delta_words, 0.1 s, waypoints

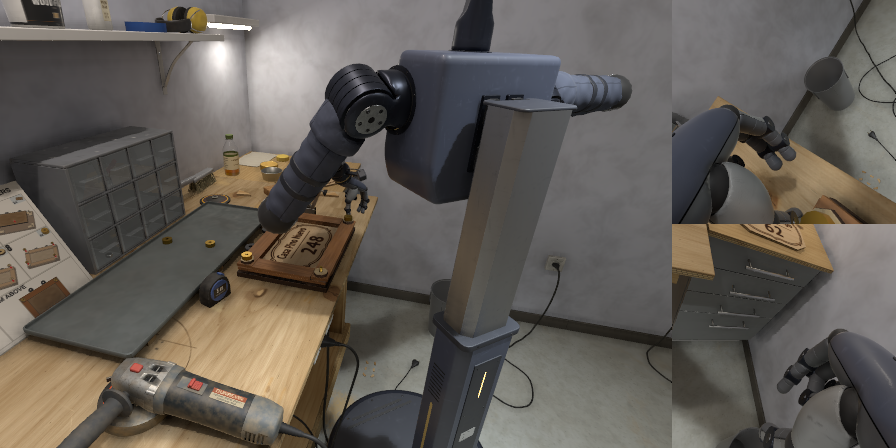R 472 423 1341, 0 100 0, -60 0 80, 18, tips 15 24 125, 15 69 126, 6 44 74, -9 40 66, -21 39 60. L 85 518 1142, 0 100 0, -69 0 -72, 39, tips 8 -20 124, 24 -74 125, 6 -74 125, -10 -41 65, -21 -39 59. Base. Camera 586, 2 45 90, 100 -4 0

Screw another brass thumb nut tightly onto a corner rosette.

R near 1 ccw 1 open 1t500500500i500499500m500500500l501500498 L right 8 down 1 near 24 tipaway 0 close 1t509498500i500501500m500500500r500500500l500500499 B500500500
